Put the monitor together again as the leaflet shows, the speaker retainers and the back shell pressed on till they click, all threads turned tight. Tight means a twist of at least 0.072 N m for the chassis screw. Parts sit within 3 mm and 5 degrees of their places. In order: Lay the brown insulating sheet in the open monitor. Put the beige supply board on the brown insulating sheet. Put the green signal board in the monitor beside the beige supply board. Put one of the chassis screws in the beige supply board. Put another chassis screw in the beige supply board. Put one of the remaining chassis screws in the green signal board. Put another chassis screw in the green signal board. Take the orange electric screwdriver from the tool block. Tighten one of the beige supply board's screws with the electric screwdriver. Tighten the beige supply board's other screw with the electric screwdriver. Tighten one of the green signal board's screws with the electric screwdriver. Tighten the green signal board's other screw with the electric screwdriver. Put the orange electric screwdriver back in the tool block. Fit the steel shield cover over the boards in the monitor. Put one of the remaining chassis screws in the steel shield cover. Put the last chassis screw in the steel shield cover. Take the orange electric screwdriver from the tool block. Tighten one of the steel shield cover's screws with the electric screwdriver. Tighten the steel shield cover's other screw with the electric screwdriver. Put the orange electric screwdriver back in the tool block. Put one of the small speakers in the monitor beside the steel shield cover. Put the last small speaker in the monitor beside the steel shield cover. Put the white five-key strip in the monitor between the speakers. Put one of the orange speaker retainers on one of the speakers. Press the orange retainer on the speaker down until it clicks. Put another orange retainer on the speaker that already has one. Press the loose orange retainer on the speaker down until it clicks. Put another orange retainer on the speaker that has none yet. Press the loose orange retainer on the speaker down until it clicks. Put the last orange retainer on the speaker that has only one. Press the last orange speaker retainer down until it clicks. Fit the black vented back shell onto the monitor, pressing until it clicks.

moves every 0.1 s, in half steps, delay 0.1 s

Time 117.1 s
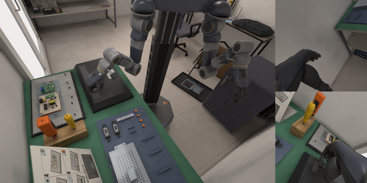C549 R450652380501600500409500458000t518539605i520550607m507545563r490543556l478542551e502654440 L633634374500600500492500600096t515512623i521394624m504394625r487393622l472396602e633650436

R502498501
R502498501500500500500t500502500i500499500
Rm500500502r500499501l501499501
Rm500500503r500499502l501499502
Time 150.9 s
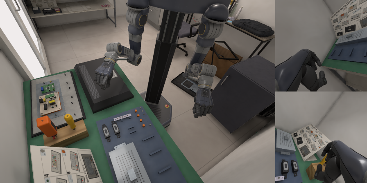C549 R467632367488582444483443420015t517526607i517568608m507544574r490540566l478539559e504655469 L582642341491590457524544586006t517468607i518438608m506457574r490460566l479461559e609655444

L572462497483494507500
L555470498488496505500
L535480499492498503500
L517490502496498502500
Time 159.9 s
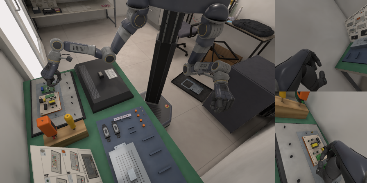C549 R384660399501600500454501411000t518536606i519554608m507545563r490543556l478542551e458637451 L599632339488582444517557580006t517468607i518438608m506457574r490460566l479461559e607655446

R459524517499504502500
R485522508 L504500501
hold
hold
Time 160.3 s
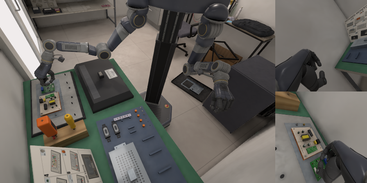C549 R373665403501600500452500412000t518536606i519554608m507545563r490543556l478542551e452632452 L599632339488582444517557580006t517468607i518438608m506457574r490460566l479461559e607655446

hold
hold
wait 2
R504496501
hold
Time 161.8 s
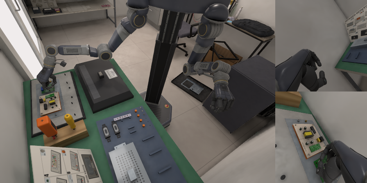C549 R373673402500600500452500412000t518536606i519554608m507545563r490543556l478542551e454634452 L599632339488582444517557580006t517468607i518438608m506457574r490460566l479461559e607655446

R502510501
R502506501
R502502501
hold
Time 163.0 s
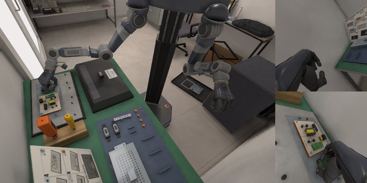C549 R373677402500600500452500412000t518535607i520554607m507545563r490543556l478542551e455635452 L599632339488582444517557580006t517468607i518438608m506457574r490460566l479461559e607655446

R503496500
R502494501
Rt501506497
R500496503
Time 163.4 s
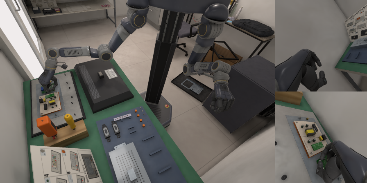C549 R373677402500600500452500412000t518535607i520553607m507545563r490543556l478542551e455635452 L599632339488582444517557580006t517468607i518438608m506457574r490460566l479461559e607655446

R500500503
R500502503
R502502501
Ri500497499
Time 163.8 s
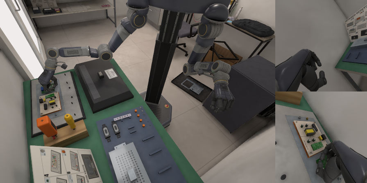C549 R373677402500600500452500412000t518535607i520553606m507545563r490543556l478542551e454634452 L599632339488582444517557580006t517468607i518438608m506457574r490460566l479461559e607655446

hold
hold
R501496498
R501494498
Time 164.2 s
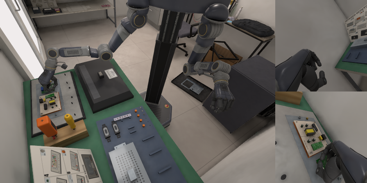C549 R373677402500600500452500412000t518535607i519553606m507545563r490543556l478542551e455634452 L599632339488582444517557580006t517468607i518438608m506457574r490460566l479461559e607655446

R501498498
R503502500
hold
hold
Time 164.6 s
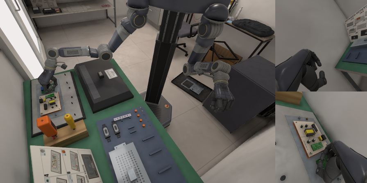C549 R373677402500600500452500412000t518535607i519553607m507545563r490543556l478542551e454634452 L599632339488582444517557580006t517468607i518438608m506457574r490460566l479461559e607655446

R502502501t501506496i500498499
hold
hold
R502496501
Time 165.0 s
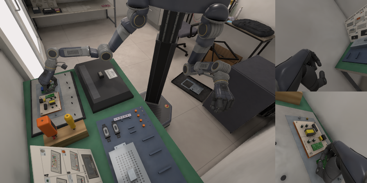C549 R373677402500600500452500412000t519535607i519554607m507545563r490543556l478542551e454634452 L599632339488582444517557580006t517468607i518438608m506457574r490460566l479461559e607655446

R502494501
R502494504
R500496506
R500500506
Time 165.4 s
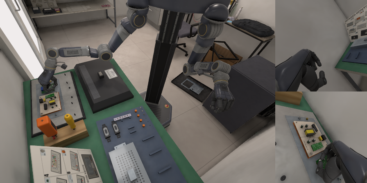C549 R373676402500600500452500412000t519536606i519554607m507545563r490543556l478542551e454634452 L599632339488582444517557580006t517468607i518438608m506457574r490460566l479461559e607655446

R502502504
R502502501
hold
hold
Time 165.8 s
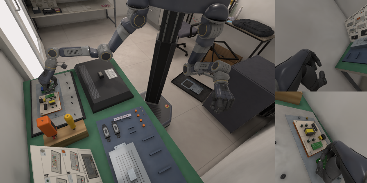C549 R373677403500600500452500412000t519536606i519554607m507545563r490543556l478542551e454634452 L599632339488582444517557580006t517468607i518438608m506457574r490460566l479461559e607655446

R503498500
R504494501
hold
R504496501
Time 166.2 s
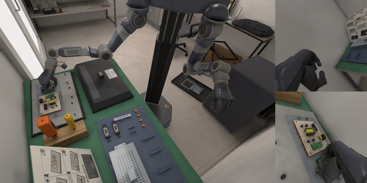C549 R373676403500600500452500412000t519536606i519554608m507545563r490543556l478542551e455635452 L599632339488582444517557580006t517468607i518438608m506457574r490460566l479461559e607655446

R504500501
R504504501t499505497i501496498
hold
hold
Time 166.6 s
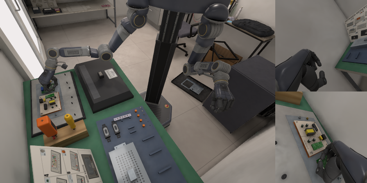C549 R373677403500600500452500412000t519536606i519555608m507545563r490543556l478542551e455635452 L599632339488582444517557580006t517468607i518438608m506457574r490460566l479461559e607655446

hold
R502500501
R502502501
Rt500503499i500496498m500500501r500500501
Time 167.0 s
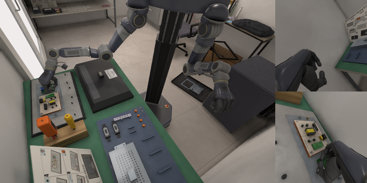C549 R373677402500600500452500412000t518536606i519555608m507545563r490543556l478542551e455635452 L599632339488582444517557580006t517468607i518438608m506457574r490460566l479461559e607655446

Rt500502499m500500502r500499502l501499501
Ri500497499m500499503r500499503l501499502
R503500503m500499503r500499503l501499502
Rm500499503l500499502
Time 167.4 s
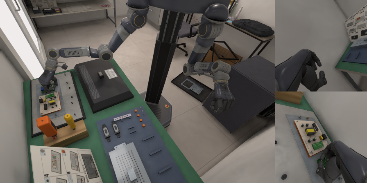C549 R373678402500600500452500412000t517536606i519555608m507545564r490542557l478541552e455635452 L599632339488582444517557580006t517468607i518438608m506457574r490460566l479461559e607655446

hold
Rt500501500
Ri500499500m500500499
Rt500499500i500501500l500501499
Rt500497500i500502500
Rt500496500i500504500
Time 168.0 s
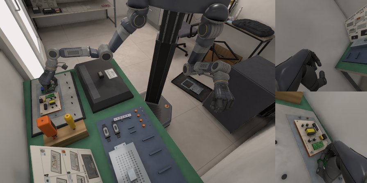C549 R373678403500600500452500412000t517536606i519556608m507543566r490542559l478541554e455635452 L599632339488582444517557580006t517468607i518438608m506457574r490460566l479461559e607655446

Rt500498500
hold
Ri499503499m500500504r500500502l501499503
R502494501i499502499m500500506r500498503
R502480501t500500501m500500506r500498504l500500503
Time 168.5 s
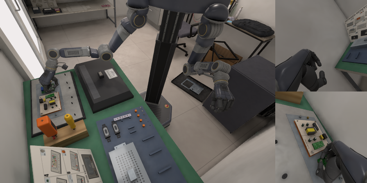C549 R373678403500600500452500412004t517533606i518560608m507543567r490542560l478541554e455635452 L599632339488582444517557580006t517468607i518438608m506457574r490460566l479461559e607655446

R506466500t500499501i500501500m500500502r500498503l500500502
R520458496500494500500m499500502r500500502
R540456490500486500500m499500502r500500502l500500501
R568462483500478500500l500500501
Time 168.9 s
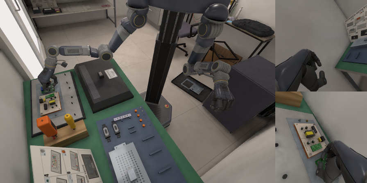C549 R375672402500600500453500412005t517533606i518562608m507543572r490539564l478540557e455635452 L599632339488582444517557580006t517468607i518438608m506457574r490460566l479461559e607655446

R592468477500470500500
R602470475500466500500r500501501
R602470475501466498500l501499501
R602472475501466498500
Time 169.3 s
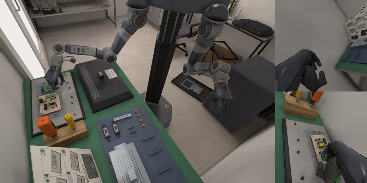C549 R392665397499600500472500404006t517532607i518562608m506543574r490540565l478540558e462641453 L599632339488582444517557580006t517468607i518438608m506457574r490460566l479461559e607655446

R602476475501466498500
R603480474500464497500
R604482472500464497500l500500501
R606486473498466499500
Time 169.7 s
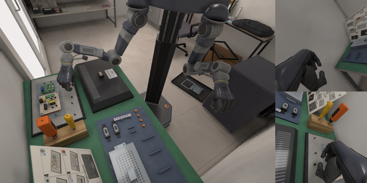C549 R414660392499600500497500400006t517532607i518562608m506543574r490540566l479539559e469645453 L599632339488582444517557580006t517468607i518438608m506457574r490460566l479461559e607655446

R606490473498466499500
R606494473501466498500
R603498474501466498500
R603500474498466499500
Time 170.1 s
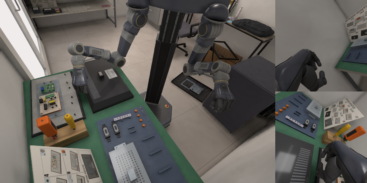C549 R437658386499600500523500403006t517532607i518562608m506543574r490540566l479539560e475648452 L599632339488582444517557580006t517468607i518438608m506457574r490460566l479461559e607655446

R605500475498466499500e517506502
R605498475501466498500
R605500475501466498500
R603504474498466499500
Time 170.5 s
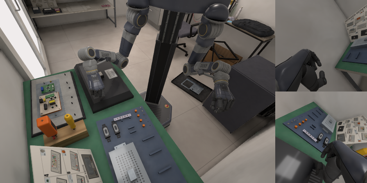C549 R459658380499600500547501412006t517532607i518562608m506543574r490540566l479539560e480649452 L599632339488582444517557580006t517468607i518438608m506457574r490460566l479461559e607655446

R603508474498466499500
R605510475500466500500
R602512475500466500500
R600516474498466499500
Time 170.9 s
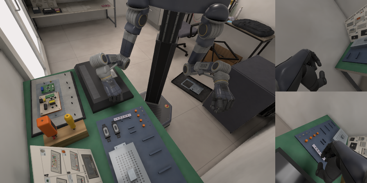C549 R482659374499600500568501427006t517532607i518562608m506543574r490540566l479539560e483650450 L599632339488582444517557580006t517468607i518438608m506457574r490460566l479461559e607655447

R602520475498466499500
R602522475498468499500
R599520475498468499500
R595520477500468500500
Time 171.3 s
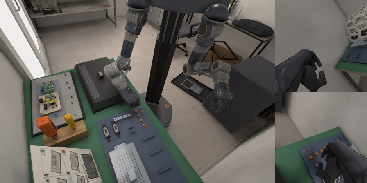C549 R504664368500600500585500447006t517532607i518562608m506543574r490540566l479539560e485649445 L599632339488582444517557580006t517468607i518438608m506457574r490460566l479461559e607655447

R585522479500472500500
R554526487498482499500
R522526496498492499500
R506518502
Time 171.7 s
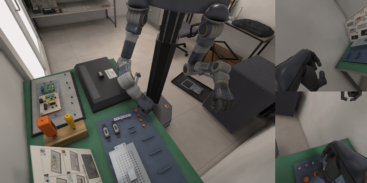C549 R522669363499600501594501465006t517532607i518562608m506543574r490540566l479539560e486647438 L599632339488582444517557580006t517468607i518438608m506457574r490460566l479461559e607655447

R500506503
hold
hold
hold
hold
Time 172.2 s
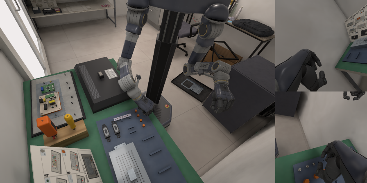C549 R522671363500600500594500466006t517532607i518562608m506543574r490540566l479539560e487647439 L599632339488582444517557580006t517468607i518438608m506457574r490460566l479461559e607655447

hold
hold
R497500503
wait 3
R502516501
